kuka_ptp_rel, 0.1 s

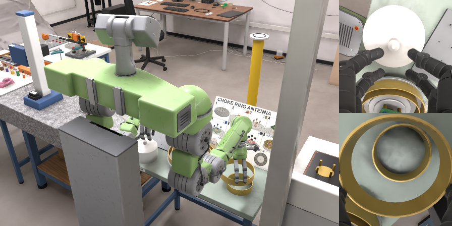R joints -3 -3 57 47 136 126 -79, 539 -173 94, 0 0 -100, -79 -62 0, 126, tips 19 -85 140, 18 87 139, -18 86 139, -18 -86 139. L joints 17 -8 51 72 64 -153 -109, 476 315 138, 0 0 -100, 92 39 0, 35, tips 19 25 146, 18 -25 147, -18 -25 147, -18 25 147. Torso joints 834. Base. Camera -641 -668 1139, 69 52 -50, 59 -81 -2

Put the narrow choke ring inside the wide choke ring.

R: PTP_REL {A1 -2.15, A2 0.85, A3 1.16, A4 -0.69, A5 -1.53, A6 2.30, A7 0.62}
L: GRIP(34.5)
